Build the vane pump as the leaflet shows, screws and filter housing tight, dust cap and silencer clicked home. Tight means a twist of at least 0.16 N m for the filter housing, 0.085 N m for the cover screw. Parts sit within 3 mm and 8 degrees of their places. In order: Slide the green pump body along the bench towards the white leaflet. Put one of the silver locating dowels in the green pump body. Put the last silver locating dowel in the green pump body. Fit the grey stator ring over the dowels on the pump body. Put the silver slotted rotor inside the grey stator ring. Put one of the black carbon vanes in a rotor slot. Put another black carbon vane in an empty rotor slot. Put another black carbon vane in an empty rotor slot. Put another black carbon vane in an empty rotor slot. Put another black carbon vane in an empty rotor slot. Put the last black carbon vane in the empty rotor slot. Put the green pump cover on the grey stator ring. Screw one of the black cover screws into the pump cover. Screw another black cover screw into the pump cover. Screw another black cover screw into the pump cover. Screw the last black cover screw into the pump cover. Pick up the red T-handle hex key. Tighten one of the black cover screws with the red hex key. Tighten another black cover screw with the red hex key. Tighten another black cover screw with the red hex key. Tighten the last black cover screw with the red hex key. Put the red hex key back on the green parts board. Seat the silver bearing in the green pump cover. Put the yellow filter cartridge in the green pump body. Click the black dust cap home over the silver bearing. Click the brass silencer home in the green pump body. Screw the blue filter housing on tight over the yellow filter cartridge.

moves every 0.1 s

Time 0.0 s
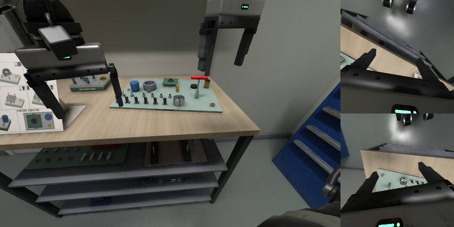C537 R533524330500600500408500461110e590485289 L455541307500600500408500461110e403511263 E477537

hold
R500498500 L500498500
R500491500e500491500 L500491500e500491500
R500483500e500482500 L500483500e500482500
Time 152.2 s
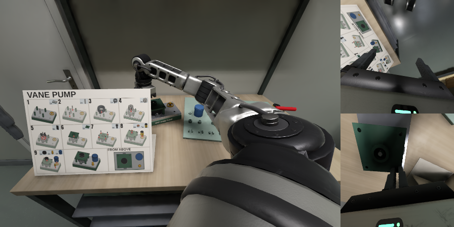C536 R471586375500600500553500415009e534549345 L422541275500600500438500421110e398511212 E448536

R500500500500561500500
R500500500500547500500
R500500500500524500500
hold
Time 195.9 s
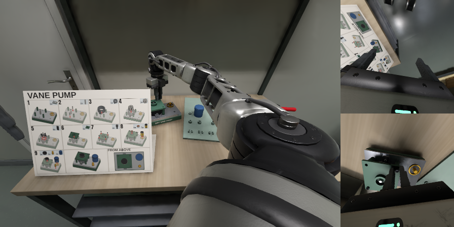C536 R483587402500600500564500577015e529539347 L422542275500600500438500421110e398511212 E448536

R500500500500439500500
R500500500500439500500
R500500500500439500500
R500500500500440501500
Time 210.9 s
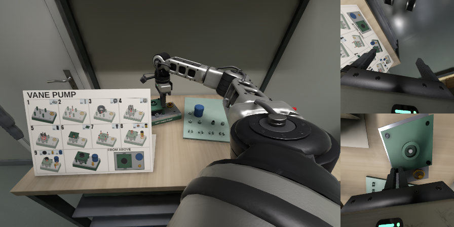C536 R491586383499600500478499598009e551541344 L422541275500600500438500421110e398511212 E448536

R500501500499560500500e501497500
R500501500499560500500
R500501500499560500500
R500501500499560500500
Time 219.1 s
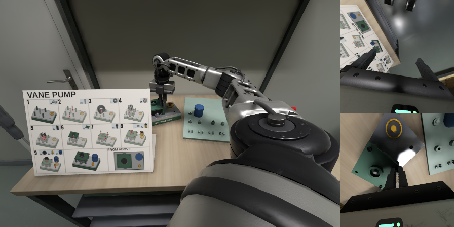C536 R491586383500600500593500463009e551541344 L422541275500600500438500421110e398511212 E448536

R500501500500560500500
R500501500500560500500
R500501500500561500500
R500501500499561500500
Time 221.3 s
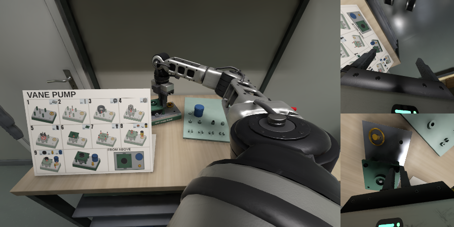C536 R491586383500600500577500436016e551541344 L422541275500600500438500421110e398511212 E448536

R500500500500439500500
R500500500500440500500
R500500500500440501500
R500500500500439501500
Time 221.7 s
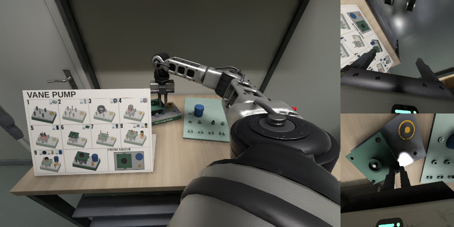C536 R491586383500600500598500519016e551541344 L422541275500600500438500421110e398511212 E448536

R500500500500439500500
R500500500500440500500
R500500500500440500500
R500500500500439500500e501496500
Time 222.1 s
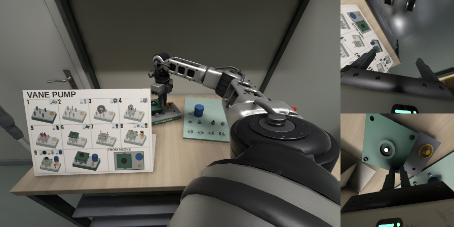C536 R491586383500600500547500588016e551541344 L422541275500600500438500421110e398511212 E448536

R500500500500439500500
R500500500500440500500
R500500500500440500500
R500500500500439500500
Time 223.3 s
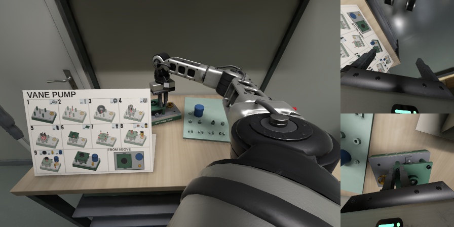C536 R491586383500600500417500444016e551540344 L422541275500600500438500421110e398511212 E448536

R500500500500476500500
hold
hold
hold
hold
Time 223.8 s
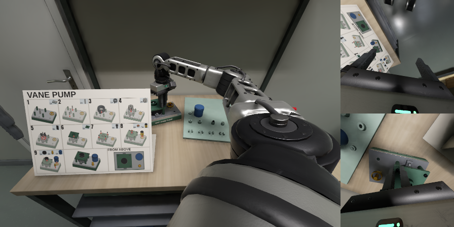C536 R491586383500600500431500428016e551540344 L422541275500600500438500421110e398511212 E448536

R499500500500500500485
hold
R500499500
hold
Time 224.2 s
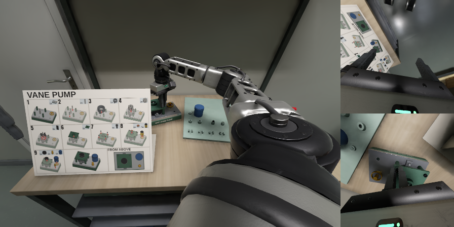C536 R491586383500600500431500428009e551540344 L422541275500600500438500421110e398511212 E448536

R500499500500513500500
R500499500500537500500e501496500
R500499500500554500500
R500499500500560500500
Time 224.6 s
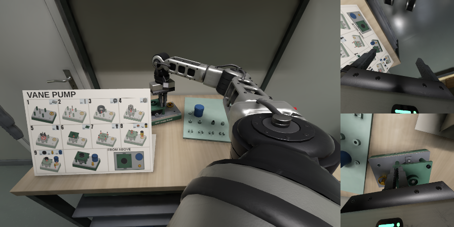C536 R491586383500600500406500466009e551540344 L422541275500600500438500421110e398511212 E448536

R500499500500560500500
R500499500500560500500
R500499500500561500500
R500499500500561500500
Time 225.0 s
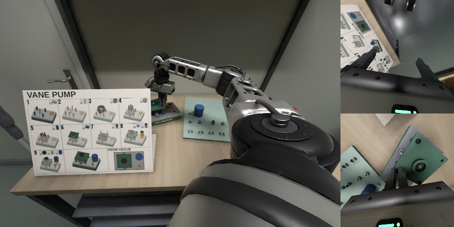C536 R491586383500600500414500551009e551540344 L422541275500600500438500421110e398511212 E448536

R500499500500560500500
R500500500500560500500
R500500500500561500500
R500500500500561500500
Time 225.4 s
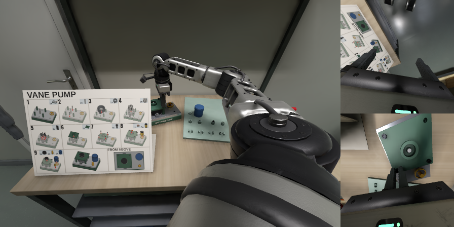C536 R491586383500600500485500599009e551541344 L422541275500600500438500421110e398511212 E448536

R500500500500561500500
R500500500500560500500e501497500
R500500500500560500500
R500500500500561500500
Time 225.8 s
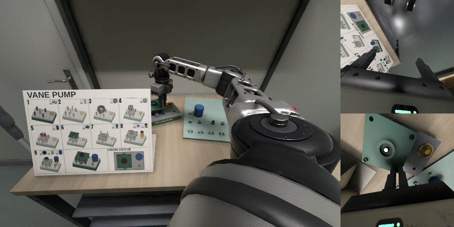C536 R491586383500600500567500574009e551540344 L422541275500600500438500421110e398511212 E448536

R500500500500561500500
R500500500500560500500
R500500500500560500500
R500500500500561500500
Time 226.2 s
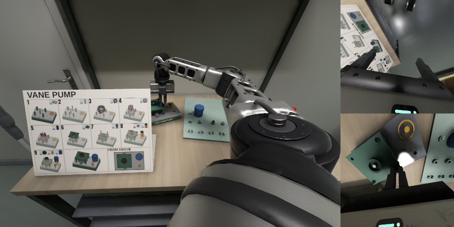C536 R491586383500600500600500495009e551541344 L422541275500600500438500421110e398511212 E448536

R500500500500561500500
R500500500500561500500
R500500500500560500500
R500500500500560500500
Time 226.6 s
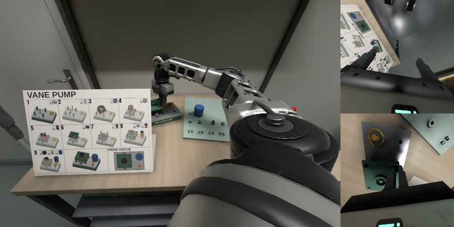C536 R491586383500600500559500420009e551542344 L422541275500600500438500421110e398511212 E448536

R500500500500561500500
R500500500500561500500e501497500
R500500500500547500500
R500500500500524500500
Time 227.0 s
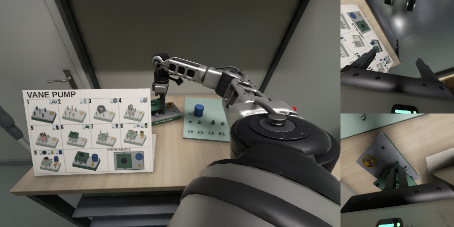C536 R491586383500600500482500402009e551541344 L422541275500600500438500421110e398511212 E448536

hold
hold
hold
hold
R500500500500500500514
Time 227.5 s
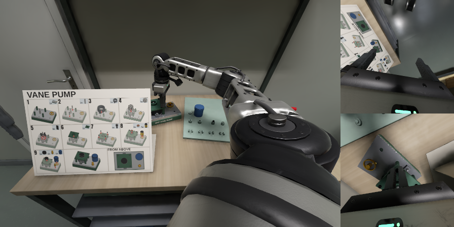C536 R491586383500600500476500403009e551541344 L422541275500600500438500421110e398511212 E448536

R500500500500500500506
hold
hold
R500500500500487500500
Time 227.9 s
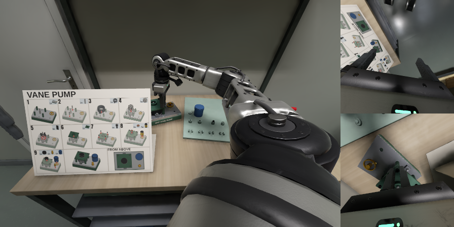C536 R491586383500600500478500403015e551541344 L422541275500600500438500421110e398511212 E448536

R500500500500463500500
R500500500500446500500
R500500500500440500500
R500500500500439500500
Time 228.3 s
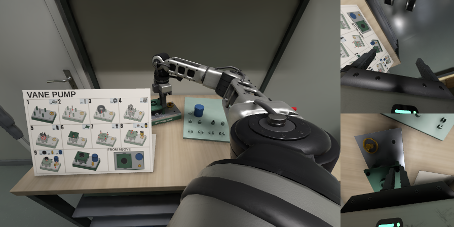C536 R491586383500600500552500415015e551541344 L422541275500600500438500421110e398511212 E448536

R500500500500439500500
R500500500500440500500
R500500500500440500500
R500500500500439500500
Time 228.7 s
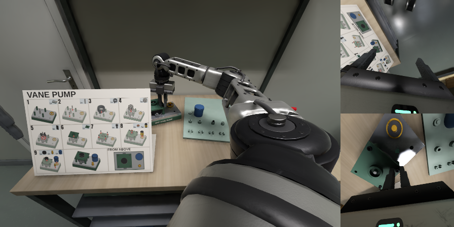C536 R491586383500600500599500486015e551541344 L422541275500600500438500421110e398511212 E448536

R500500500500439500500
R500500500500439500500
R500500500500439500500
R500499500500440500500
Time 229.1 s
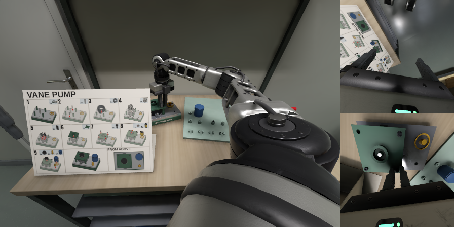C536 R491586383500600500573500568015e551541344 L422541275500600500438500421110e398511212 E448536

R500499500500440500500
R500500500500439500500e501496500
R500500500500439500500
R500500500500440501500
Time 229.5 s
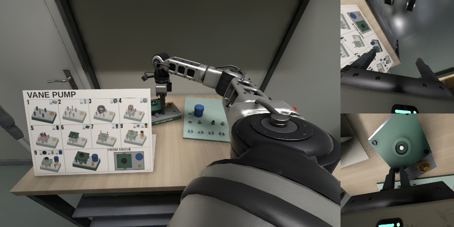C536 R491586383500600500493500600015e551540344 L422541275500600500438500421110e398511212 E448536

R500500500500440501500
R500500500500439500500
R500500500500439500500
R500500500500439500500
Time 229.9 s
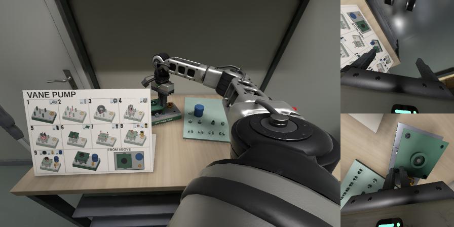C536 R491586383500600500418500558015e551540344 L422541275500600500438500421110e398511212 E448536

R500500500500439500500
R500500500500440500500
R500500500500440500500
R500500500500439500500
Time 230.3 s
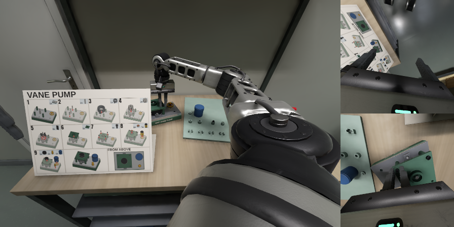C536 R491586383500600500404500474015e551540344 L422541275500600500438500421110e398511212 E448536

R500500500500439500500
R500500500500453500500
R500500500500476500500
hold
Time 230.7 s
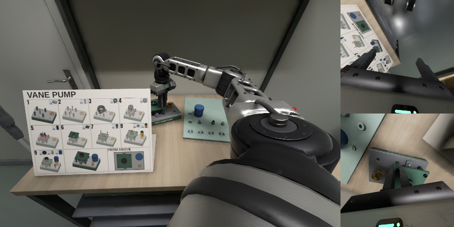C536 R491586383500600500432500427015e551541344 L422541275500600500438500421110e398511212 E448536

hold
hold
hold
R500500500500500500485
hold
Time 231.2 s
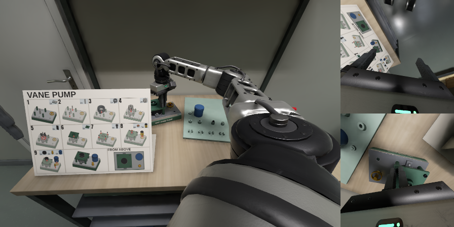C536 R491586383500600500431500427009e551541344 L422541275500600500438500421110e398511212 E448536

hold
hold
R500501500500513500500
R500501500500537500500e501497500
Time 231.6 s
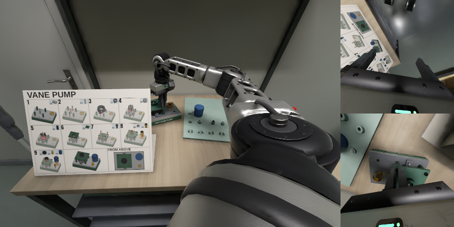C536 R491586383500600500422500438008e551541344 L422541275500600500438500421110e398511212 E448536

R500501500500554500500
R500501501500560500500
R500501501500561500500
R500501501500561500500
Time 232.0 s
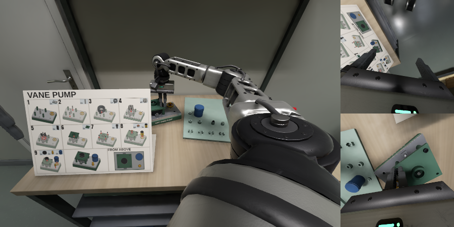C536 R491586383500600500402500520008e551540344 L422541275500600500438500421110e398511212 E448536

R500501501500560500500
R500501500500560500500
R500501500500561500500
R500501500500561500500
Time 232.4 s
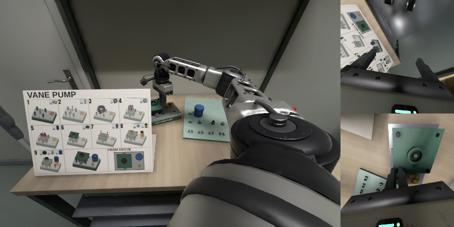C536 R491586383500600500453500588008e551541344 L422541275500600500438500421110e398511212 E448536

R500501500500560500500
R500501500500560500500
R500501500500561500500e501498500
R500501500500561500500
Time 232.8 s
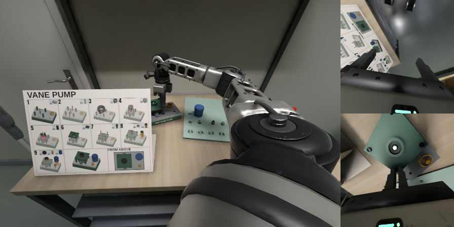C536 R491586383500600500539500592008e551541344 L422541275500600500438500421110e398511212 E448536

R500501500500560500500
R500501500499560500500
R500501500499561500500
R500501500500561500500
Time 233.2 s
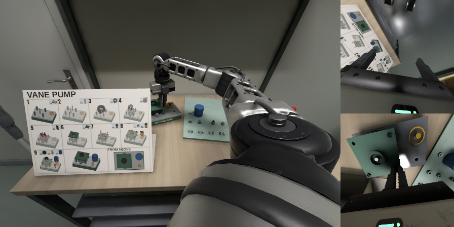C536 R491586383500600500596500528008e551541344 L422541275500600500438500421110e398511212 E448536

R500501500500560500500
R500501500500560500500
R500501500500561500500
R500501500499561500500
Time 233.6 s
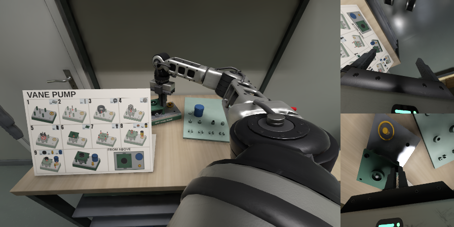C536 R491586383500600500583500444008e551542344 L422541275500600500438500421110e398511212 E448536

R500501500499561500500e500499500
R500501500500560500500
R500501500500560500500
R499501500500561500500
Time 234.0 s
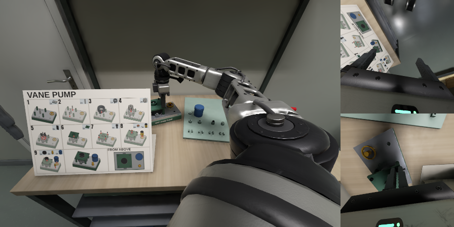C536 R491586383500600500509500400008e551542344 L422541275500600500438500421110e398511212 E448536

R499501500500548500500
R499501500500524500500
hold
hold
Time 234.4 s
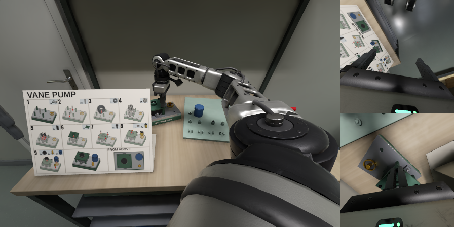C536 R491586383500600500476500403008e551542344 L422541275500600500438500421110e398511212 E448536

hold
hold
R499501500499499500514
R499501500499499500507
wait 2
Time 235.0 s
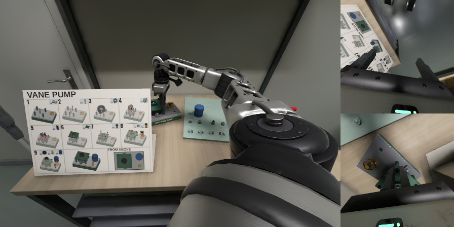C536 R490586383500600499477499403015e550542344 L422541275500600500438500421110e398511212 E448536

hold
hold
R500494501
R503489500501497500500
R516490497501481500500
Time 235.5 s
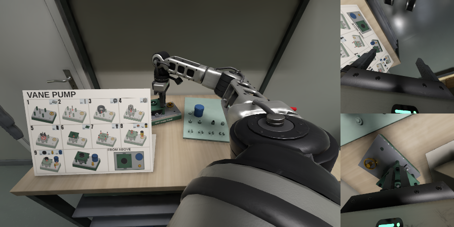C536 R491584383500600500479500402015e551542344 L422541275500600500438500421110e398511212 E448536

R532496495500464500500
R543503493499452500500
R547508492500447500500
R547511492500445500500
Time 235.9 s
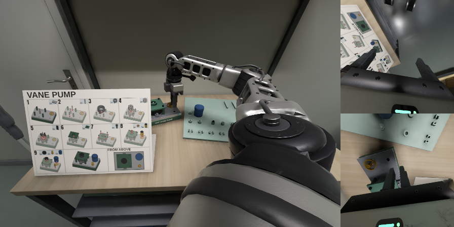C536 R507585380500600500541500409015e566538338 L422541275500600500438500421110e398511212 E448536

R547511492500444500511
R548512492499444500500
R548512492500444500500e531484476
R547512492500444500500
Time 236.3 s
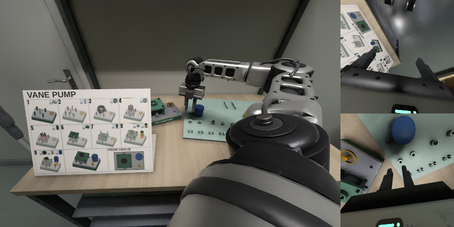C536 R527590376500600500594500467026e581531328 L422541275500600500438500421110e398511212 E448536

R547512492500444500500
R548513492500444499500
R546512493500445500500e520489474
R542511493500450500500
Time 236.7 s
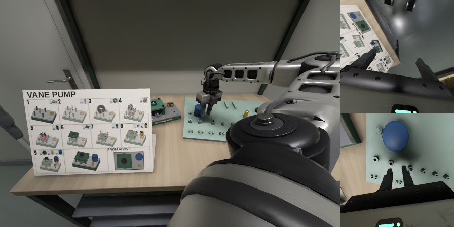C536 R547595373500600500589500546026e590525317 L422541275500600500438500421110e398511212 E448536

R535509494500459500500
R521505496500475500500
hold
hold
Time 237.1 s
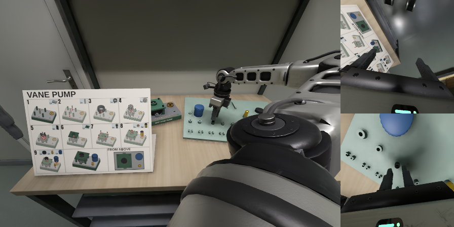C536 R557597371500600500565500576026e594523312 L422541275500600500438500421110e398511212 E448536

hold
hold
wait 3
R499500501
hold
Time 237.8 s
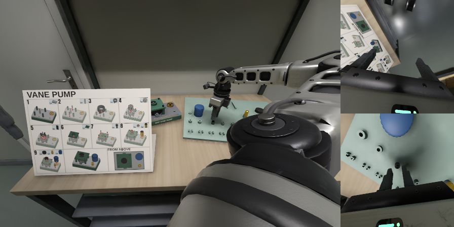C536 R557597371500600500565500576026e593523312 L422541275500600500438500421110e398511212 E448536

R500500500
hold
hold
R501511500
R501520499
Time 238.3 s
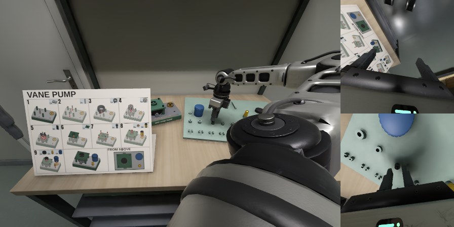C536 R557600371500600500565500576026e593523313 L422541275500600500438500421110e398511212 E448536

R500516500
R500506500
hold
hold
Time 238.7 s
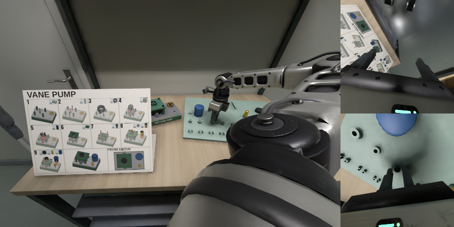C536 R557603371500600500565500576026e593523314 L422541275500600500438500421110e398511212 E448536

R500500500500500500474
hold
hold
hold
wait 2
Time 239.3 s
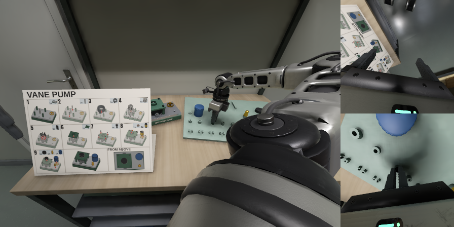C536 R557603371500600500565500576008e593523313 L422541275500600500438500421110e398511212 E448536

R500485500
R497472501500497500500
R482470504500483500500e498503504
R465476509500467500500e490511517
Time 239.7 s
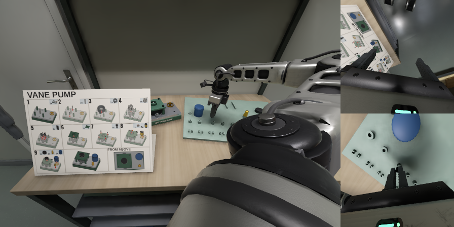C536 R552593372500600500551500586008e593523313 L422541275500600500438500421110e398511212 E448536

R450481513500456499500e480517530
R443484514500450499500
R440486515500448500500
R440488515500448500500
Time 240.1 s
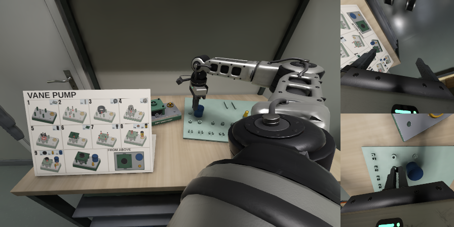C536 R528587379500600500481500598008e582531327 L422542275500600500438500421110e398511212 E448536

R439488515500448500500
R439488515500448500500
R439488515500448500500
R439488515500448500500
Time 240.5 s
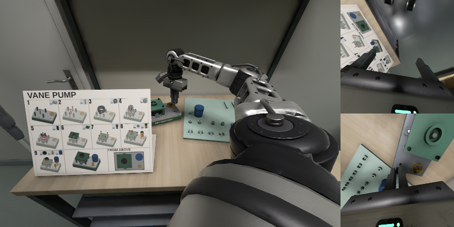C536 R502581385500600499418501557008e561539340 L422542275500600500438500421110e398511212 E448536

R439489515500448500500
R439490515501448501500
R438493515501447501500
R440497515501449500500
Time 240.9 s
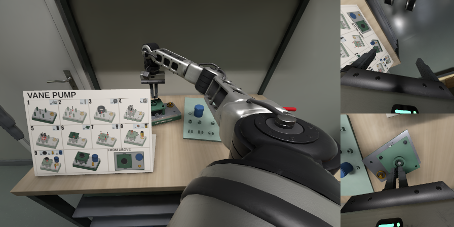C536 R476578391500600499401500485008e534540347 L422542275500600500438500421110e398511212 E448536

R452506512501457500500
R467512509501467500500
R484510506501481501500
R495504503
